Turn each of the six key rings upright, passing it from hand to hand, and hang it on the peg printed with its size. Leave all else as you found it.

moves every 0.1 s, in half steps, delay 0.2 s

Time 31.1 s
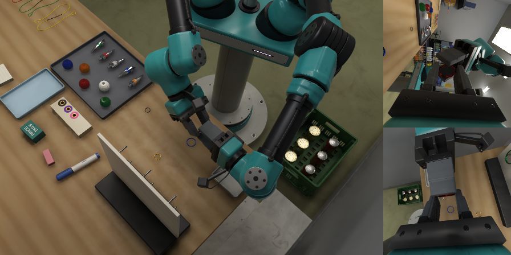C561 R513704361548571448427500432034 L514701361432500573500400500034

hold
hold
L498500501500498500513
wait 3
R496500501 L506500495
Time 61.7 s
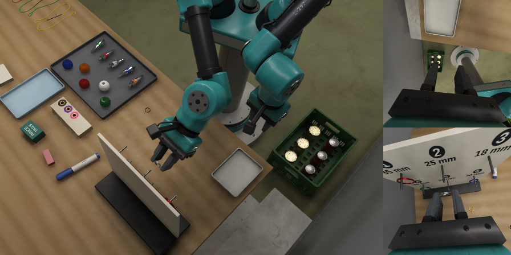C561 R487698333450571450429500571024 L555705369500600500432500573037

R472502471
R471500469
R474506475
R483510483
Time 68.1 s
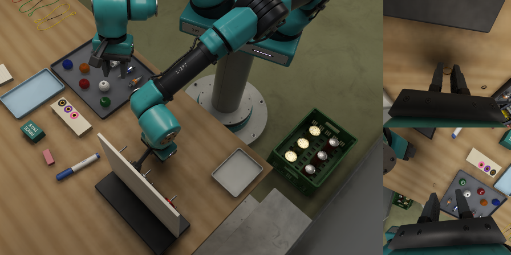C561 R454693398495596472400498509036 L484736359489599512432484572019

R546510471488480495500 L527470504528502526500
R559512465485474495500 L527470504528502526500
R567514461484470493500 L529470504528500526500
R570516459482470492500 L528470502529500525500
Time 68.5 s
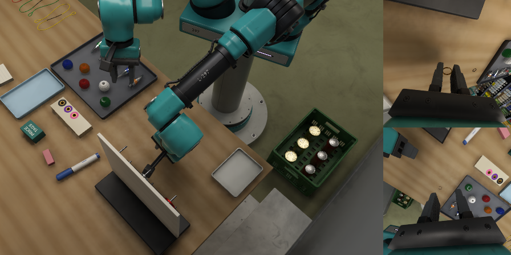C561 R462695393502594465400500496036 L489729359470590531438457566019

R568514460482470492500 L527470504528500526500
R571514460482470492500 L528472502528500526500
R570512462482470492500 L529470504528500526500
R571514460481468493500 L528468502528502526500
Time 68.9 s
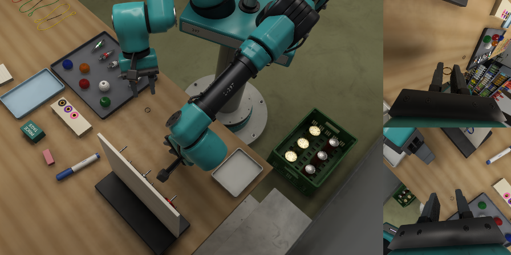C561 R478698384516588455404504473036 L495723360454575548449434555019

R571512460481468493500 L530468501528502526500
R568514460482470492500 L530470501529500525500
R570514462482470492500 L531468502529500525500
R564512467484472493500 L530466501528500526500
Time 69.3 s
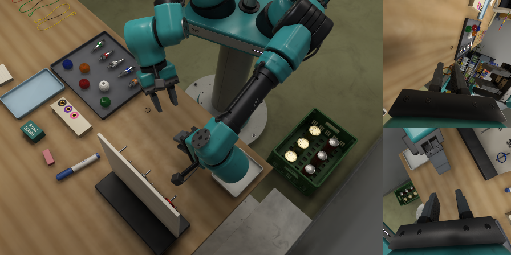C561 R493701375531580449413503451036 L501716361442554561464416539019

R553508473488476495500 L530468501526500525500
R539506478490482495500 L530468501526502525500
R527504485493488495500 L531468500528502526500
R515504493496494498500 L526472499522500523500
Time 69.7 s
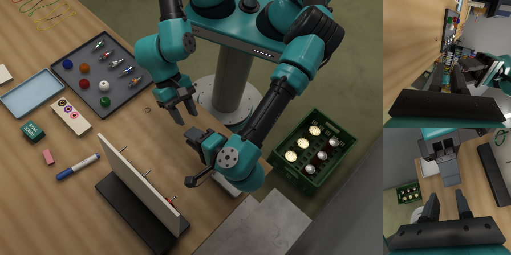C561 R506703368545573448424500435036 L508709361434528570480404520019

L523478499520500520500
L517482501516500515500
L514488498512500511500
R500500500 L507492499507500505500
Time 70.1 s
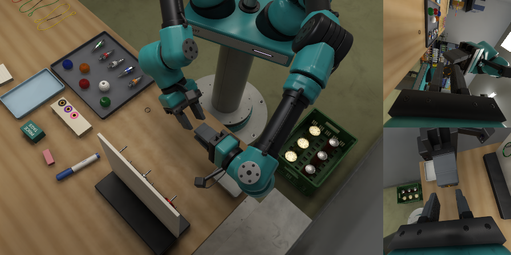C561 R509704366548571448426499432036 L513703361432506573496400504019

hold
hold
hold
R505500493
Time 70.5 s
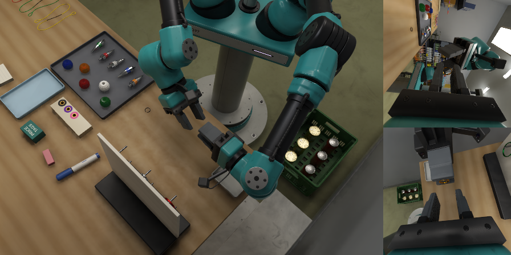C561 R509704366548571448426500432036 L514701361431500573500400500019

R511500488
R515502484
R517500483
R512500487
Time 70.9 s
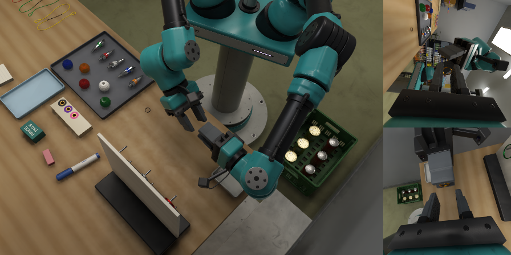C561 R510704364548571448426500432036 L514701361431500573500400500019

R506500492500498500464
R503500495
hold
hold
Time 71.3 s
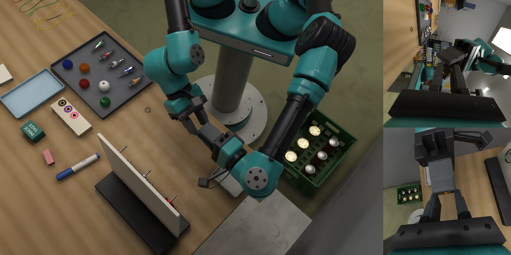C561 R512704362548571449427500432022 L514701361431500573500400500019

hold
L501500502500500500513
hold
hold
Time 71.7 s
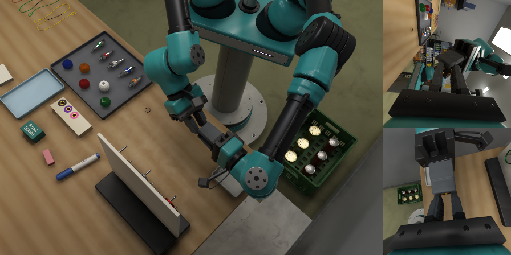C561 R512704362548571449427500432019 L514701361431500573500400500020

hold
R497502503502502499500 L503500495
R491502505503504500500 L514500485499500498500
R484504500507510502500 L527502477495500494500
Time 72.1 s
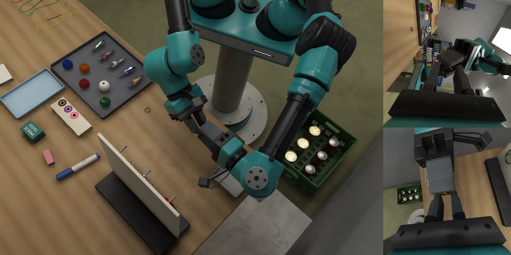C561 R512704362548571448427500432019 L515701360431500573500400500032

R484508493513518502500 L543504471487500488500
R483514486518524503500 L548504483479500481500
R483516480520528504500 L541504505475500477500
R482516476518530506500 L531504524472500474500
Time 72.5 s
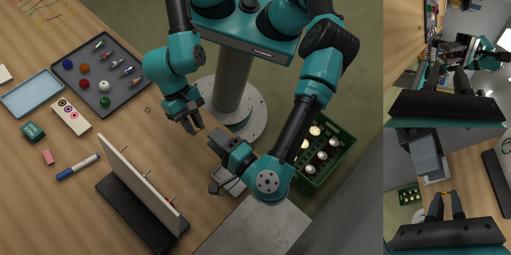C561 R509706361541576450419505441019 L523702356432513572491401509032

R482516476516532507500 L526504533472500474500
R482514479516532507500 L524504537472500474500
R483514477514534507500 L524504537472500474500
R483514477511534509500 L524502537471502472500
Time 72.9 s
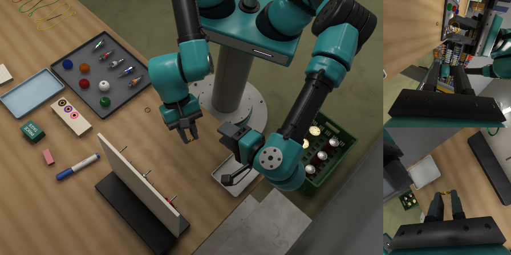C561 R505709356527584453408508462019 L529703362437540567473408529032

R482514479508534509500 L526504536471502472500
R482514479506536510500 L526504536472500474500
R482512479503536510500 L524502535472500474500
R483514477501534510500 L524502535474500472500
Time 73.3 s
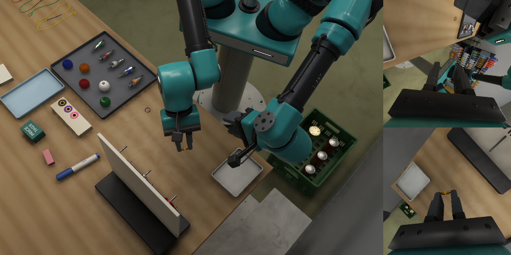C561 R501712351509589455401504488019 L535704370447564556456423547032

R483514477499534508500 L526502536474500472500
R483512477498536510500 L527502535472500474500
R482510479495536510500 L526500533472500474500
R482510479492534509500 L526502533472500474500
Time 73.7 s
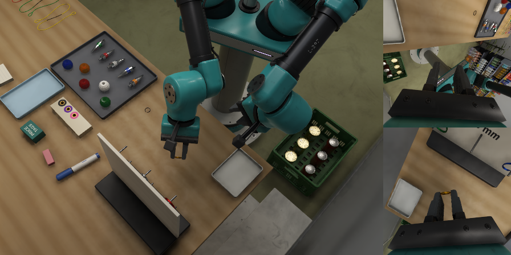C561 R497715346491589455401497514019 L540705378462583540443445561032

R482512479491534508500 L526502536471500472500
R483512477488534508500 L527500535472500474500
R482510476485532507500 L526498533472500474500
R482510476482532507500 L524500532474500475500
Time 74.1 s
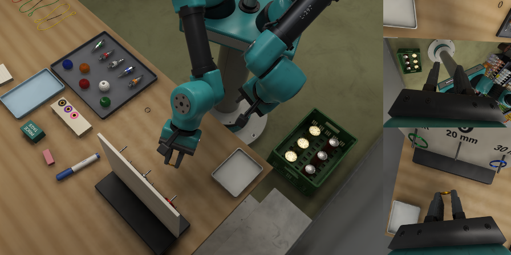C561 R493717341474585454408493539019 L546705385480596521435471570032

R481510477482532507500 L521500527479500478500
R485510479481528506500 L518500521483500483500
R487508482483524504500 L514500517485500486500
R489508483484520503500 L509498513491500489500
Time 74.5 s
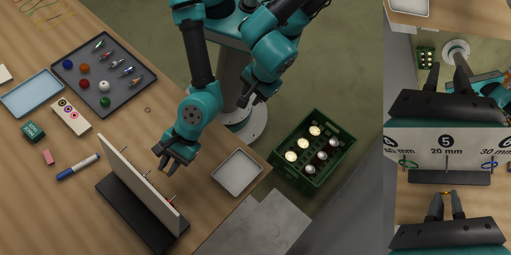C561 R490719336459577451420495560019 L551705391496600504432494573032

R491506487487516503500
R494504490491512502500
R496502495496508501500
R499502498
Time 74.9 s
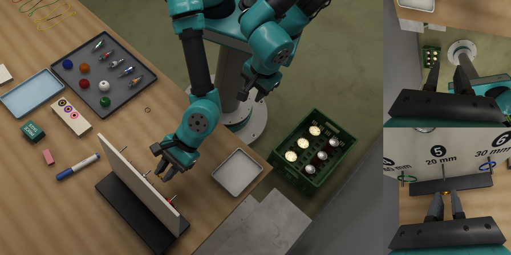C561 R488721334451571450429500570019 L552704392500600500432500573032

R499500498
hold
hold
hold
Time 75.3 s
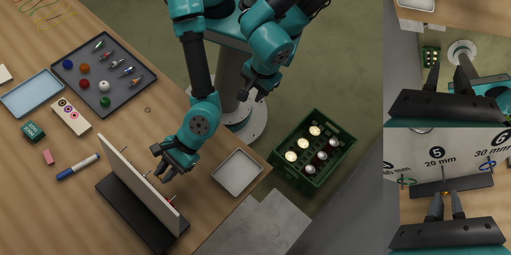C561 R487721333450571450430500571019 L552705392500600500432500573032

R491500492
R482500482
R472502474
R471502469
R476508475
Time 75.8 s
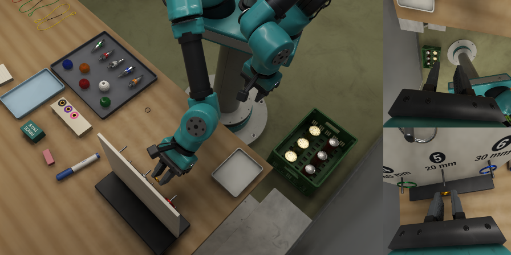C561 R484721331450571450430500571019 L552705392500600500432500573032

R483510483
hold
R497502497
hold
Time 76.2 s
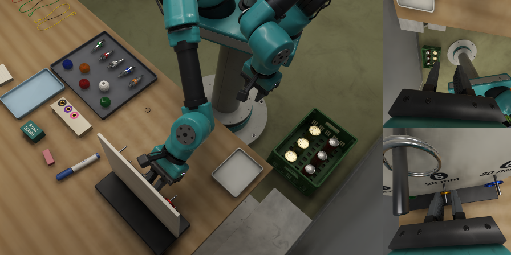C561 R480723326450571450430500571019 L552705392500600500432500573032

hold
hold
hold
hold
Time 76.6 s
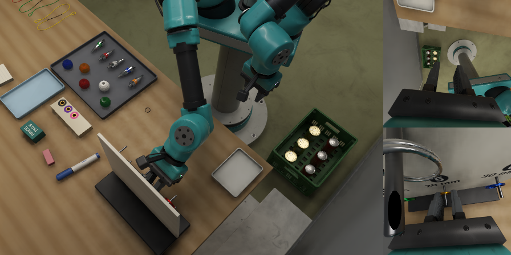C561 R480723326450571450430500571019 L552705392500600500432500573032

R500500500500500500512
hold
hold
hold
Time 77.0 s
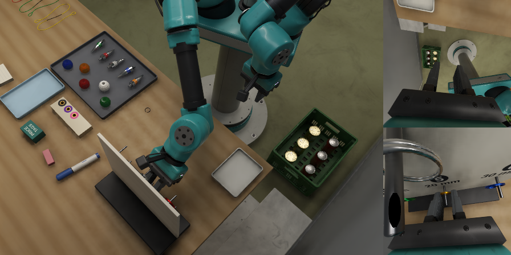C561 R480723326450571450430500571028 L552705392500600500432500573032

R501500502
R508500509
R518498521
R531496542500498500500
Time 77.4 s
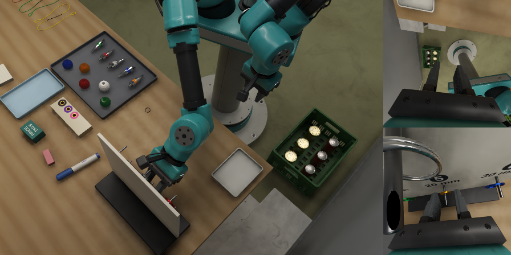C561 R480723327450571450430500571031 L552705392500600500432500573032

R534496561504496499500
R501486572513488497500
R463476577520480496500 L498502501
R441470582522476495500 L486504502
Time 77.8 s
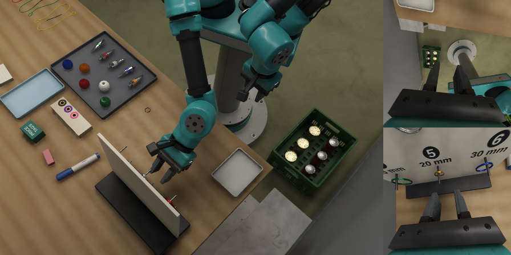C561 R485721338453573451426498568031 L552705392500600500432500573032

R440472580522476492500 L472508501
R435472581523474490500 L446514504
R438472579523474490500 L426522506
R438472579522472489500 L409528507
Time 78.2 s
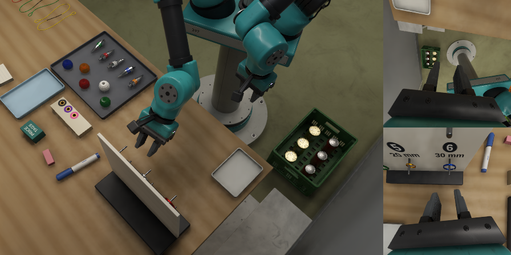C561 R472715356465583456415492552031 L546706393500600500432500573032

R438470579519472489500 L400528509
R442470576518472487500 L398528510
R443470575517470486500 L397530509
R443472575514470485500 L397532509
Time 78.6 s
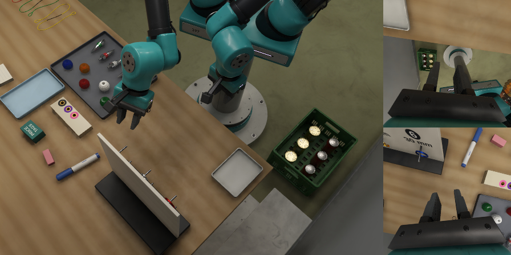C561 R459709373480591463406493532031 L525712395500600500432500573032

R443472575512470487500 L397530509
R442470576512468487500 L397530509
R440468578511468485500 L397530509
R440468578508468485500 L402534508
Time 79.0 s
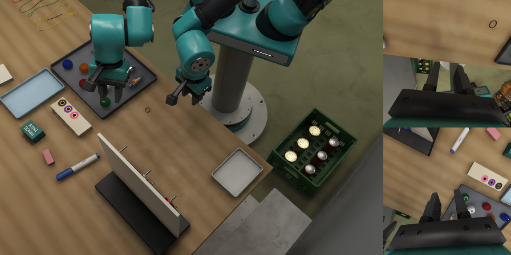C561 R447702390498595469400501509031 L502719397501600500432500573032

R442468576505468485500 L404540508
R445472571504470486500 L410548509
R453476559504474489500 L423550505
R464480544503480492500 L444546503
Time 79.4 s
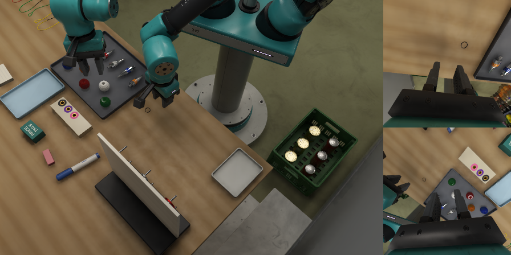C561 R435696406514596474401511487031 L481728399501600500432500573032

R476486531502486493500 L467534502
R487494516502492496500 L484518500
L493508501
hold
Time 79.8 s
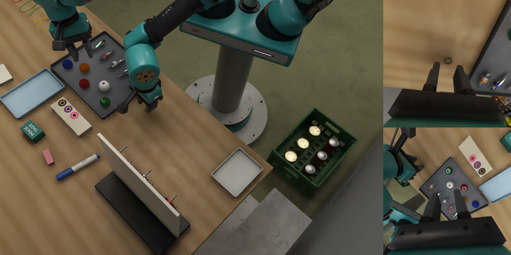C561 R429693414521595478404516476031 L473736400501600500432500573032

hold
hold
L500510500
L500522500
L502532499
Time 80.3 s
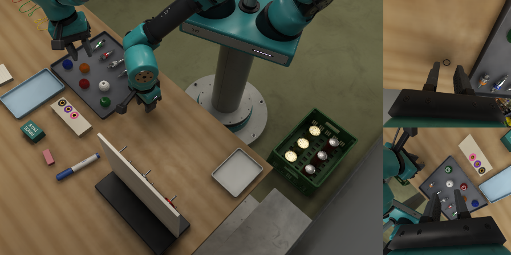C561 R429693414521595478404516476031 L472736400500600500432500573032

L502532499
L500524500
L500514500500500500468
L500508500
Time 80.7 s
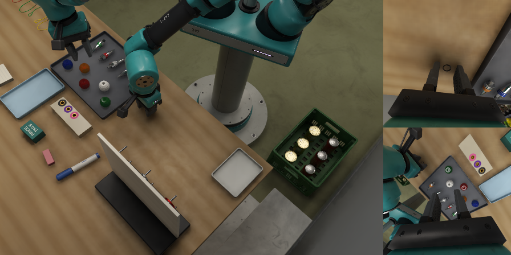C561 R429693414521595478404516476031 L473742399500600500432500573032

L500504500
hold
hold
L498494501504500505500
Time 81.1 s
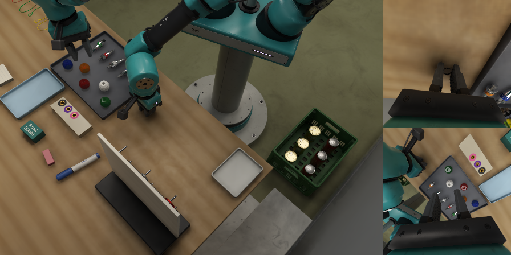C561 R429693414521595478404516476031 L473743399500600500432500573017

R502500499 L500482500508500509500
R512500492497498500500 L505466496512500514500
R525504484494496500500 L511456491518500518500
R545506475492492499500 L521456482524500522500
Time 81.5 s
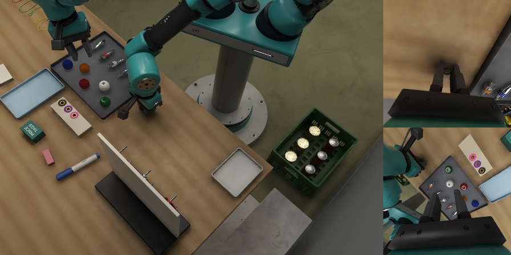C561 R430693413521595478404516476031 L473741400496600504432494573017

R561510464487490498500 L529464472526500525500
R576510453485488497500 L534468469528500526500
R585512449483486496500 L535470467529500525500
R589512447483486496500 L537470466529500525500
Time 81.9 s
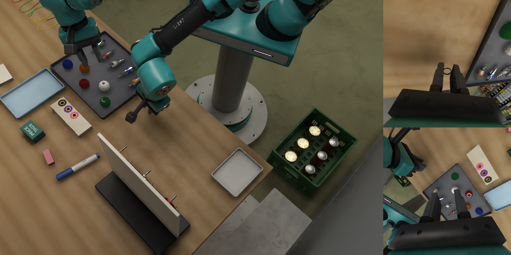C561 R440695407524593472406515469031 L477732395479596521435470570017

R589512447483486496500 L537472466528500526500
R591512449483484496500 L537470466526500525500
R591512446482484494500 L537470466528500526500
R589512447482486494500 L537470466528502526500
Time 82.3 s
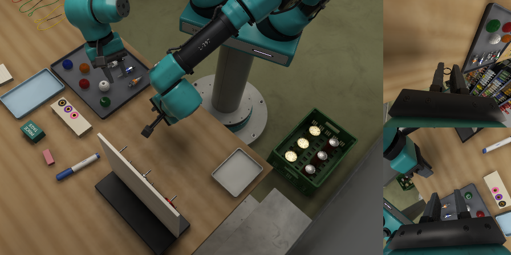C561 R460697395530588464411513457031 L485726388462583540443445561017

R588510449482486497500 L537470466526502525500
R589512447482486497500 L537470466526500525500
R591512446482486494500 L538468465528500526500
R588512449482486494500 L538468465528500526500
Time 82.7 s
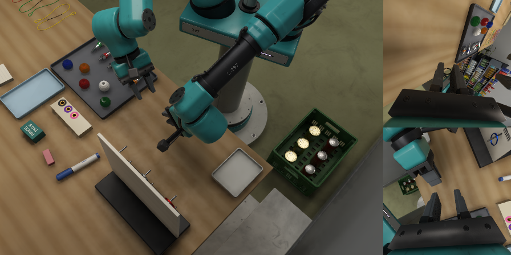C561 R479700384537582456416508446031 L493719381448565555456424548017

R586512450483486496500 L538470465528500526500
R579510454485486497500 L538470465528500526500
R564508464486490496500 L538468465528500526500
R546506474489492496500 L538468465528502523500
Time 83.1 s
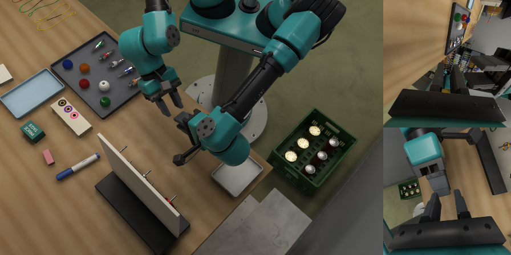C561 R499703372544575451423503436031 L501712373437541566472409530017

R534508481493494498500 L538466465528502523500
R521512490 L534464469525500523500
R510514499500498500500 L529466472523500520500
R503514500 L522472479517500514500
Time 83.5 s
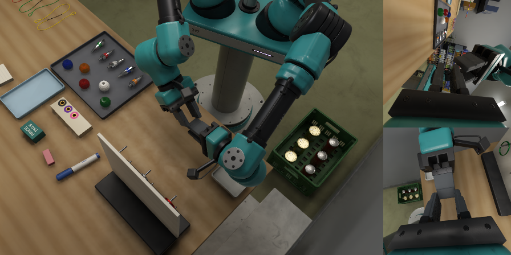C561 R508702366548570447426500432031 L509706365433516572489401512017

L517484483512500511500
L509494492
L503500497
hold
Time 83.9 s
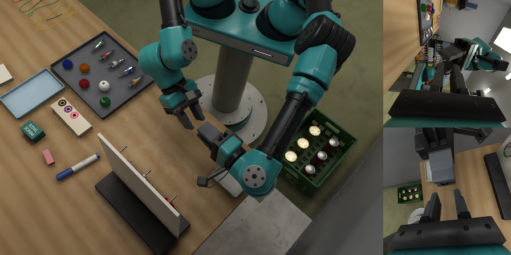C561 R509704366548571448427500432031 L514701361432500573500400501017

hold
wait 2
R505498493
R510498487
R514498483
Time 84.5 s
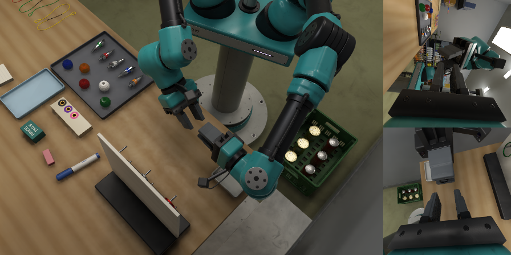C561 R509704366548571448427500432031 L514701361432500573500400500017

R516498481
R512498487
R508498494500500500469
R505500496
